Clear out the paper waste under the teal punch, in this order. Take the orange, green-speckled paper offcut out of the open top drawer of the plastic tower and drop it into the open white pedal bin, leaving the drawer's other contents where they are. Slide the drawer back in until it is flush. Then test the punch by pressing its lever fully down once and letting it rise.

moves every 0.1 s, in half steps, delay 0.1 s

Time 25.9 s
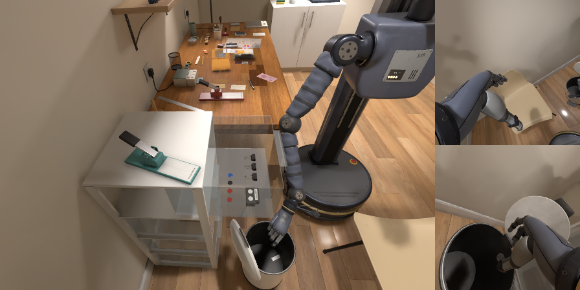C545 R550745340474595483447471420050t518507620i517593623m504551603r489540588l480536571e569652427 L644558356500600500506500600096t515512623i521394624m504394625r487393622l472396602e725528382

Rt499491499i503504499m501528504r500544511l493557513
R500500500t500497499m501514499r501518499l497533496
Rr500509498l500513495
Ri500501500l500507496
Rm500502500
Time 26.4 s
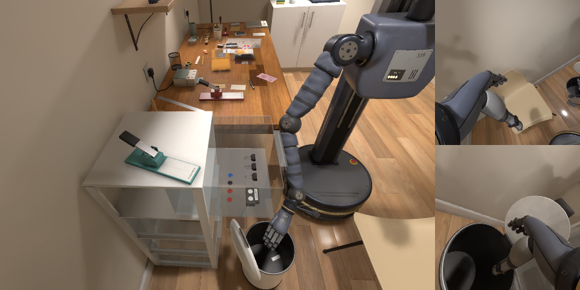C545 R550745340474595483448471420096t516488623i521605624m504604625r488603622l473598605e569652427 L644558356500600500506500600096t515512623i521394624m504394625r487393622l472396602e725528382

Rr500501500
hold
hold
R506486502495500503500t500510501i500492501m500495500r500496500l500496502
R511468503490502505500i500491501r500495500e481494521
R520442510481504509500t500509501i500492501m500494500r500495500l500495502e470492537
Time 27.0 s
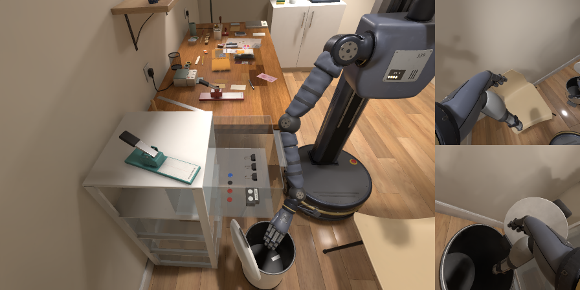C545 R550743340473594480448469421094t516493624i521601625m504604625r487604622l473599605e568652428 L644559356500600500506500600096t515512623i521394624m504394625r487393622l472396602e725528382

R530418513473504513500t499507500i500494500m500495500r500495500l500495502e469492547
R535404517473506515500t500507500i500494500m500494500r500495500l500495502e473494548
R537398515475508515500t500507500i500495500m500495500r500495500l499494502e479494542
R537396517478510512500t500507500i500494500m500495500r500495500l499495501e484494533
R537396517480512511500t500506500i500494500m500495500r500495500l499497500e486494527
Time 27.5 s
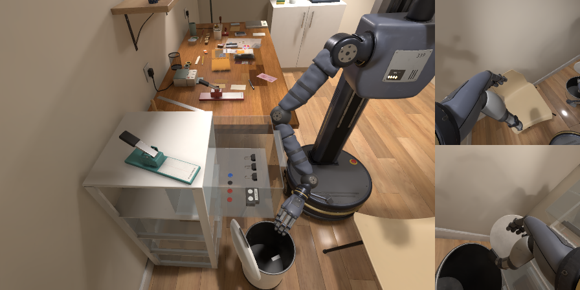C545 R558719343461584462449446433073t515505624i521591625m504595625r487596622l473587610e561649439 L644558356500600500506500600096t515512623i521394624m504394625r487393622l472396602e725528382

R534396520485514508500t500506500i500495500m500495500r500495500l499501499e488494519
R531396522489514507500t500505500i500495500m500495500r500495500l499503498
R529394521493514504500t500505500i500495500m500495500r500495500l499504498
R527394523496514501500t500504500i500495500m500495500r500495500l499504498
R522392525500514500500t500504500i500495500m500495500r500495500l499508498e489490501
